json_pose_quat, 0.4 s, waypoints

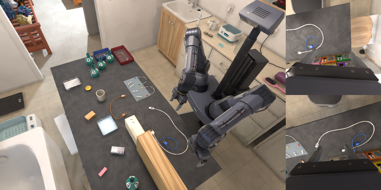R 398 84 180, 21 3 -98, -9 100 1, 74. L 435 432 220, 0 0 -100, 0 100 0, 110. Base. Camera 809 653 1093, -19 -60 -78, -96 26 4
{"right": {"position": [0.398, 0.084, 0.180], "rotation": [0.106, -0.043, 0.993, 0.010], "gripper": 0.074}, "left": {"position": [0.435, 0.432, 0.220], "rotation": [0.001, 0.000, -1.000, 0.001], "gripper": 0.110}, "base": [0.000, 0.000, 0.000]}

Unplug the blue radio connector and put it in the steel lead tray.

{"right": {"position": [0.483, 0.174, 0.138], "rotation": [0.213, -0.088, 0.973, 0.027], "gripper": 0.058}}
